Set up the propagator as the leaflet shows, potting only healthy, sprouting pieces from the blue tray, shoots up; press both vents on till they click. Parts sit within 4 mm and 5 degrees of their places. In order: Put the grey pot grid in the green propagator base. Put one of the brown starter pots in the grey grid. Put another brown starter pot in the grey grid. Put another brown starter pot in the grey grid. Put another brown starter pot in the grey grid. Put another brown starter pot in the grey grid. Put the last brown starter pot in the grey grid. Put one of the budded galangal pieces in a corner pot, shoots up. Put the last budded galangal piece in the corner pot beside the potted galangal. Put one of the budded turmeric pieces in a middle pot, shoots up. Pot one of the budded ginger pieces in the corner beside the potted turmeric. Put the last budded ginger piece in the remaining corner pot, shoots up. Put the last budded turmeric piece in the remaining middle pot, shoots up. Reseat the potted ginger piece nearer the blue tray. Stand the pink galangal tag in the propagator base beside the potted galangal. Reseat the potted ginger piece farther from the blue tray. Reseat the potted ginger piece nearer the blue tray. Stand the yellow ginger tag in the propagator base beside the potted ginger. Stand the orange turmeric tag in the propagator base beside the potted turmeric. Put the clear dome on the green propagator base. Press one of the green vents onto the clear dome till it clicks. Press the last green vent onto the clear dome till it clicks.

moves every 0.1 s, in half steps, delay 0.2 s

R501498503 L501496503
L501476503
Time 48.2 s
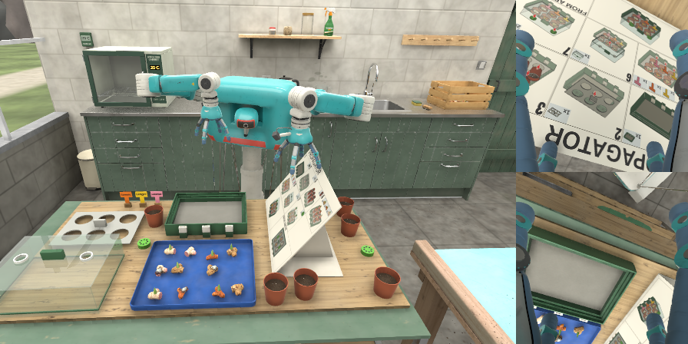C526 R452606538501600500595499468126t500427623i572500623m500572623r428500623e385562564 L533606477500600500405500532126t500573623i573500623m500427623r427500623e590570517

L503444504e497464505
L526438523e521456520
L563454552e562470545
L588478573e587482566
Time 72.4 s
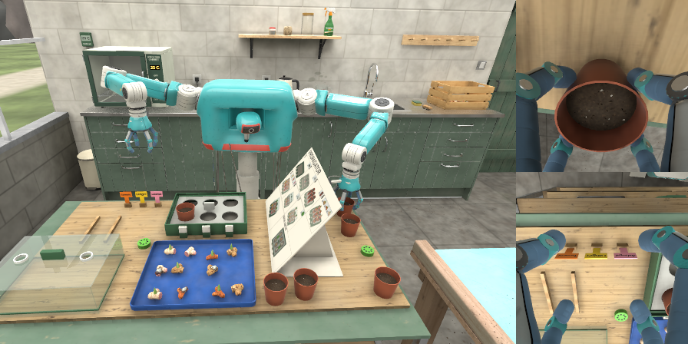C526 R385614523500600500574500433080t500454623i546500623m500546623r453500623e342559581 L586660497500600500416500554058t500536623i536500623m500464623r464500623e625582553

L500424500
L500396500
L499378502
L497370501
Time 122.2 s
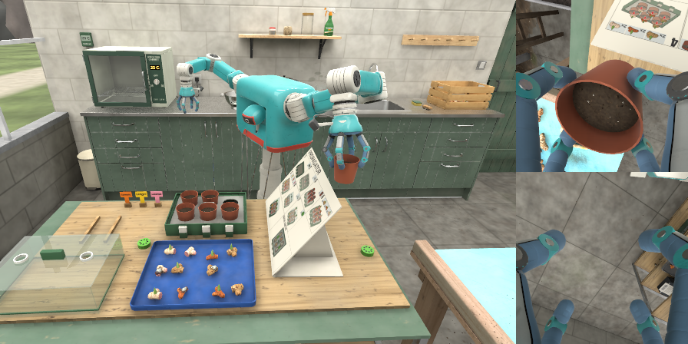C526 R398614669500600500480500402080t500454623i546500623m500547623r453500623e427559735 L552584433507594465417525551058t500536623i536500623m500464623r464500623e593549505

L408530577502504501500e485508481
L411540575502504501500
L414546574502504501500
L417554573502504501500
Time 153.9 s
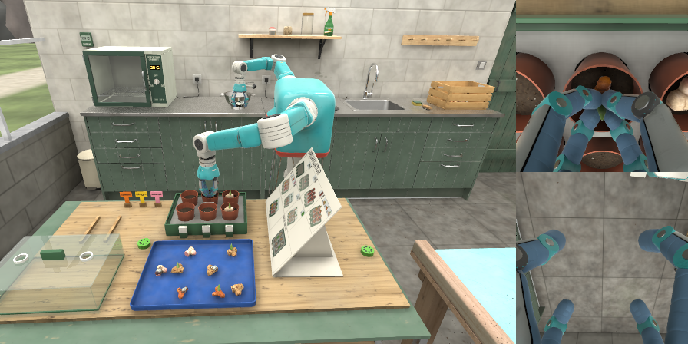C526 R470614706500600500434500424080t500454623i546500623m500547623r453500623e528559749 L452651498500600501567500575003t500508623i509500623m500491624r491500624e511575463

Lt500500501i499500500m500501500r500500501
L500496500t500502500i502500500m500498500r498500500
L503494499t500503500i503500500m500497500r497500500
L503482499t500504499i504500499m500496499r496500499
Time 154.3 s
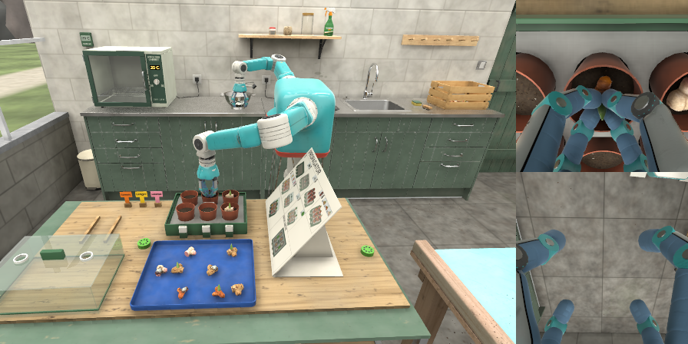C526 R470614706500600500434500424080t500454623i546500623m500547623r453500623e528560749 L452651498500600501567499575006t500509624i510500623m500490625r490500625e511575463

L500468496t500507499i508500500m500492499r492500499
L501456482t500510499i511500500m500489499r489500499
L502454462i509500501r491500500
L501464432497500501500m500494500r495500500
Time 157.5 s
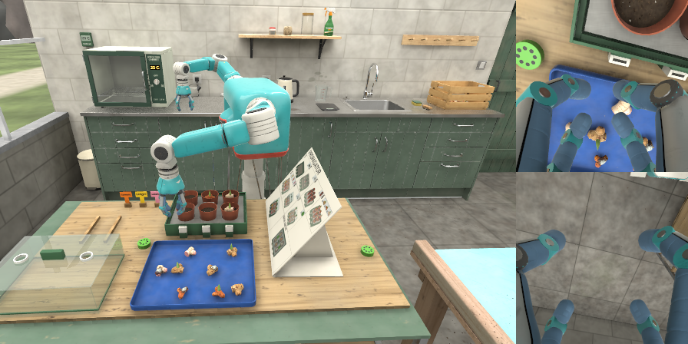C526 R391614678500600500455500411080t500454623i546500623m500547623r453500623e437560735 L430640452500600499546500589030t500521623i522500623m500478623r478500623e500568453

hold
hold
hold
L508510468 B500500500
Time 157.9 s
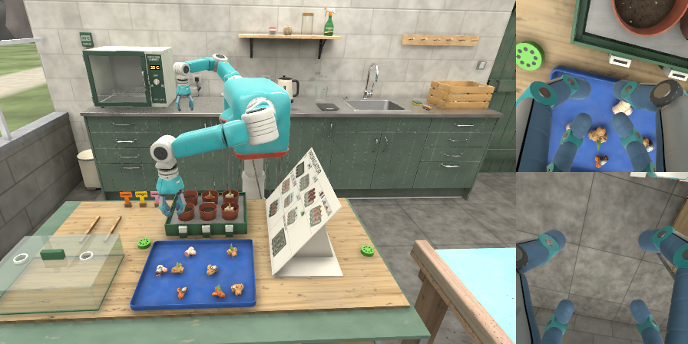C526 R392614678500600500455500411080t500454623i546500623m500547623r453500623e437560735 L430640452500600499546500589030t500521623i522500623m500478623r478500623e500568453

L520524434500498500500
L530536407
L530542391500498500500
L529542388500498500500
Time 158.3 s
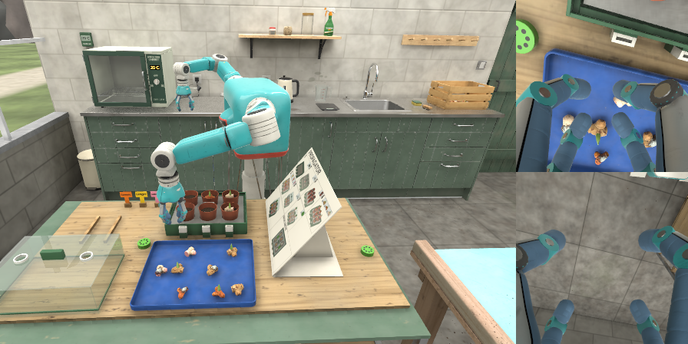C526 R392614678500600500455500411080t500454623i546500623m500547623r453500623e437560735 L434645440500600500546500589030t500521623i522500623m500478623r478500623e501570453

L528538399500498500500
L524528422
L518518446
L508508473
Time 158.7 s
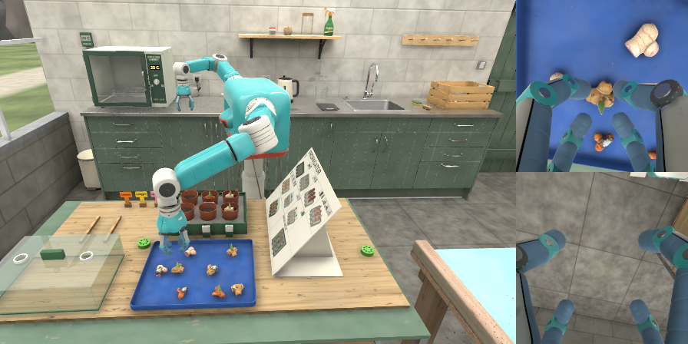C526 R392614678500600500455500411080t500454623i546500623m500547623r453500623e437560735 L439654418500600500544499590030t500521623i522500623m500478623r478500623e498576452

hold
L500498500
hold
L502500501t500497501i495500500m500504500r505500500
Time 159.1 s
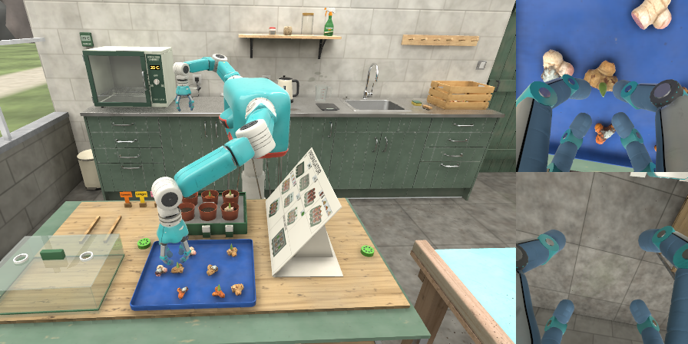C526 R392614678500600500455500411080t500454623i546500623m500547623r453500623e437560735 L440655414500600500544500590030t500521623i522500623m500478623r478500623e497578452

L502516501t500496500m500505500
L503534499t500495500i494500500m500505500r506500500
L503536499t500495500i494500500m500505500r506500500
L503528499501500503500t500495500i494500500m500505500r506500500
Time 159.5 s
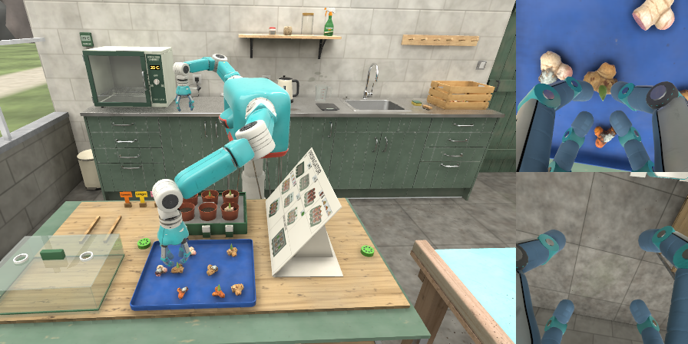C526 R392614678500600500455500411080t500454623i546500623m500547623r453500623e437560735 L440659414500600500544500590023t500518623i517500623m500482623r483500624e496580452

L502514501t500495500i494500500m500506500r506500500
Lt500495500i494500500m500506500r506500500
Lt500495500i494500500m500506500r506500500
Lt500495500i493500499m500506499r507500499
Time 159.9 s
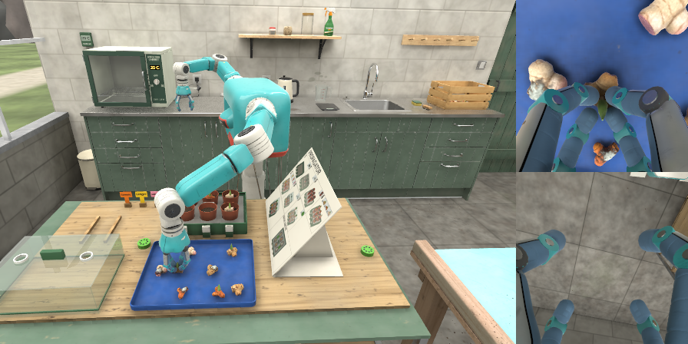C526 R392614678500600500455500411080t500454623i546500623m500547623r453500623e437560735 L440663414499600500545500590011t500512623i511500624m500487624r489500624e496582452

Lt500495500i498500499m500506500r507500499
Lt500498499i495500498m500502499r505500498
Lt500496497i491500495m500506496r508500495
Li490500495
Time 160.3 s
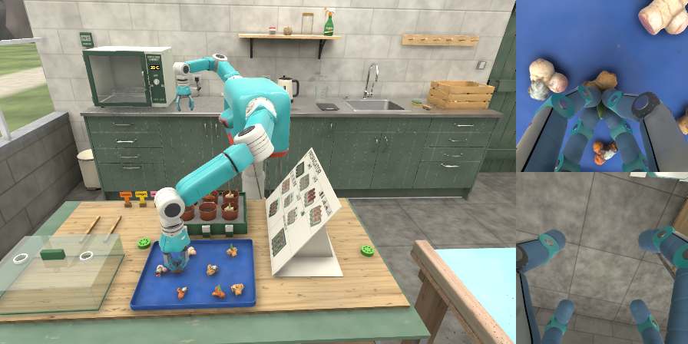C526 R392614678500600500455500411080t500454623i546500623m500547623r453500623e437560735 L440663414499600500544500590005t500509624i510500625m500491625r491500625e496582452

Lr507500496
Li492500496
L502494501
L501466507
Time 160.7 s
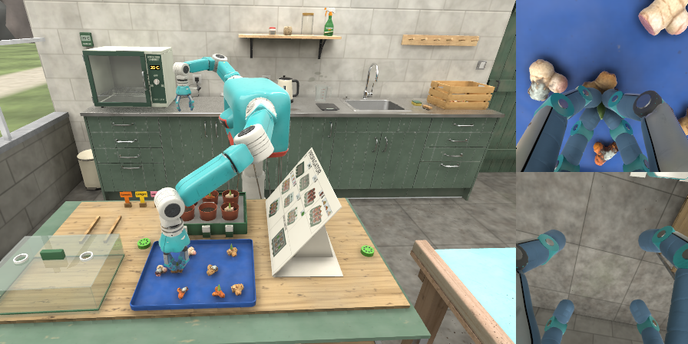C526 R392614678500600500455500411080t500454623i546500623m500547623r453500623e437560735 L440663414499600500545500590005t500509623i510500624m500491623r491500624e496582452

L499432518
L495418552
L492424587
L491442609
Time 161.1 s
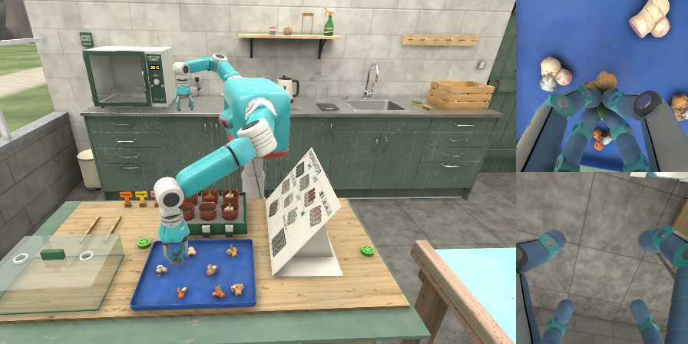C526 R392614678500600500455500411080t500454623i546500623m500547623r453500623e437560735 L440652420499600500544500590005t500509623i510500624m500491623r491500624e500574452

L490462620
L487470625
L488474626
L488476626
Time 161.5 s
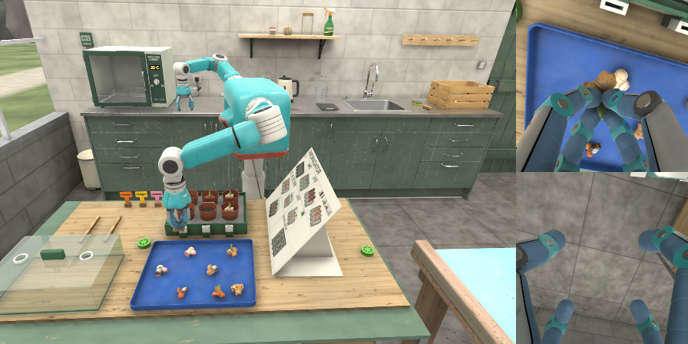C526 R392614678500600500455500411080t500454623i546500623m500547623r453500623e437560735 L437642446499600500545501590005t500509623i510500624m500491623r491500624e506567454

L488476626e478500499
L488476626e467504498
L488480623e454514497
L490494620e442524498
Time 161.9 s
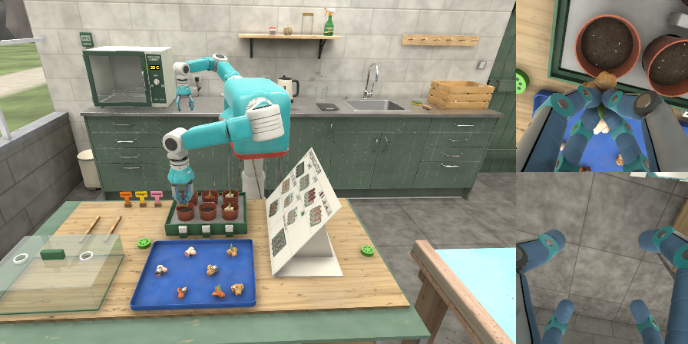C526 R392614678500600500455500411080t500454623i546500623m500547623r453500623e437559735 L434638474499600500545501589005t500509623i510500624m500491623r491500624e502566454

L492510607m501505498
L496526571
L497534530
L501524510
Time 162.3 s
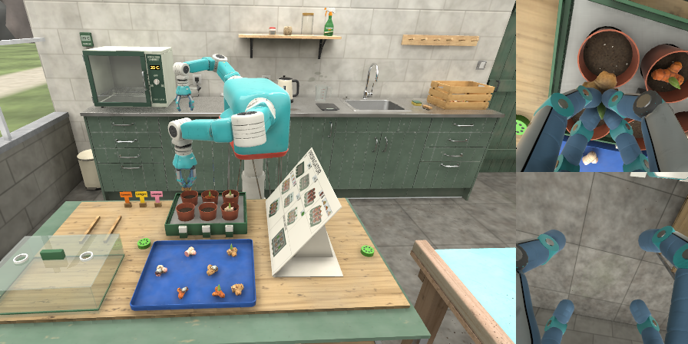C526 R392614678500600500455500411080t500454623i546500623m500547623r453500623e437560735 L432640495499600500545501590005t500509623i510500624m500491623r491500624e490572453

L502508501500502500500
hold
hold
L503516499
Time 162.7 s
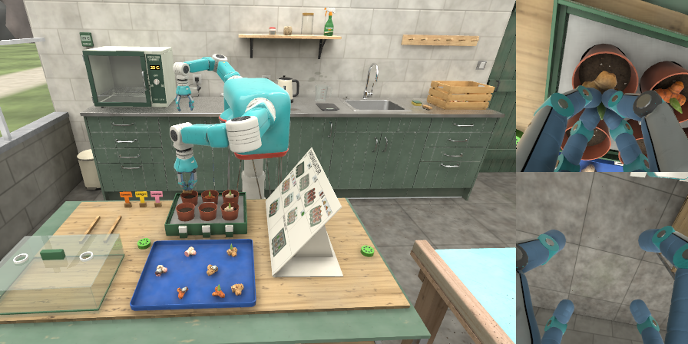C526 R392614678500600500455500411080t500454623i546500623m500547623r453500623e437560735 L432643497499600500545500589005t500509623i510500624m500491623r491500624e488574453

L504532497
L504532497500502500500
L503522499
L503510499
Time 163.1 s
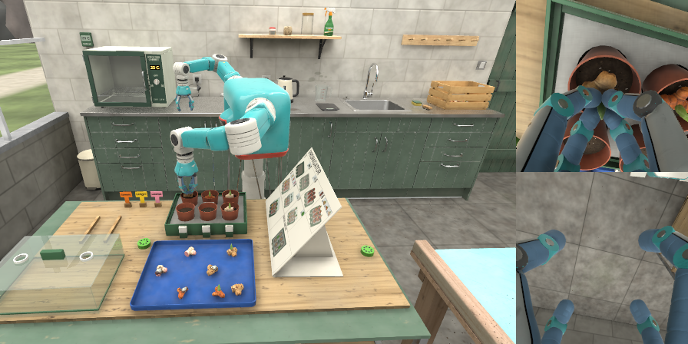C526 R392614678500600500455500411080t500454623i546500623m500547623r453500623e437560735 L433649496500600500546500589005t500509623i510500624m500491623r491500624e488577453

hold
hold
L500500500499500497500i493501497m501504498r505501498
Lt500499499i498500499m500501499r502500499
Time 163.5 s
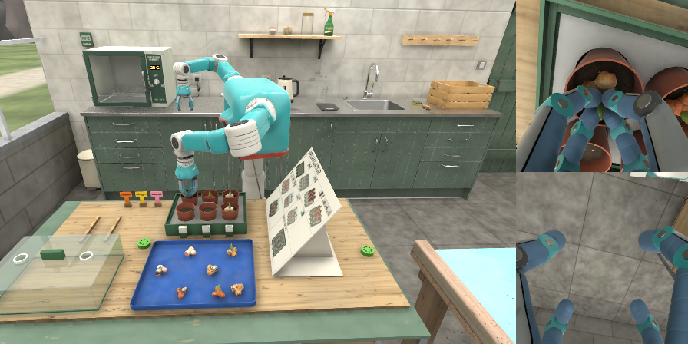C526 R392614678500600500455500411080t500454623i546500623m500547623r453500623e437560735 L433650496500600500546500589005t500509623i510500624m500491623r492500624e488578453

L502498501500500500500t500501500i501500500m500499500r499500500
L503496499t500502500i502500500m500498500r498500500
L501484498t500503500i503500500m500497500r496500500
L504468497t500504500i504500500m500495500r496500500
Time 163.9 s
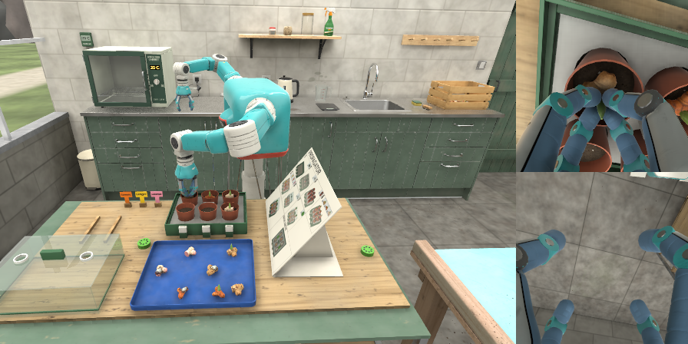C526 R392614678500600500455500411080t500454623i546500623m500547623r453500623e437560735 L433650496500600500546500589007t500511623i511500625m500490624r490500624e487578453

L510450490500498500500t500511500i512500499m500489500r488500499
L522444473500494500500t500509500i510500499
L546466441500488500500
L566496413500484500500i503500500r496500500
